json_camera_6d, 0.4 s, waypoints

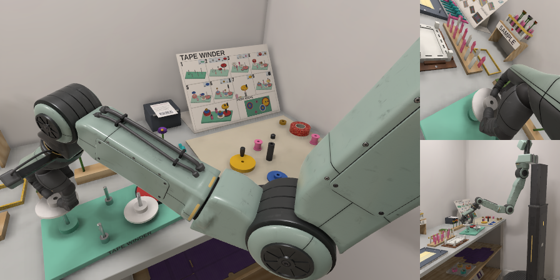R -320 131 512, 0 84 54, -87 -27 41, 13, tips 22 34 129, 23 79 130, 8 54 75, -14 52 67. Base. Camera 483, 0 -84 -54
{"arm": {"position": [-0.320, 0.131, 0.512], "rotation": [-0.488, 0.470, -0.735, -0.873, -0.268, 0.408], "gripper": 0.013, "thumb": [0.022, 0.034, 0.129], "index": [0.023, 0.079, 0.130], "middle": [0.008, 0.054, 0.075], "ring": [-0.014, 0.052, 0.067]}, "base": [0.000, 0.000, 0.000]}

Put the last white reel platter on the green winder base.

{"arm": {"position": [-0.320, 0.134, 0.514], "rotation": [-0.490, 0.469, -0.734, -0.872, -0.270, 0.409], "gripper": 0.000, "thumb": [0.022, 0.038, 0.127], "index": [0.023, 0.074, 0.129], "middle": [0.008, 0.054, 0.075], "ring": [-0.014, 0.052, 0.067]}, "base": [0.000, 0.000, 0.000]}
